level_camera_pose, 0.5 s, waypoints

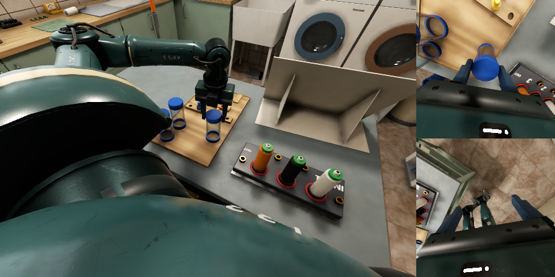R 444 226 -140, 2 100 0, 31 -1 -95, 110. L 19 403 445, -1 100 0, 98 1 -22, 56. Base. Head 50 49. Camera 521, 0 76 65, 100 0 0
R611557215502600500531499405110 L505601361499600500598501478056 B500500500 E500500

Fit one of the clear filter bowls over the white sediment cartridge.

L505598361499600500598501478045 E499500
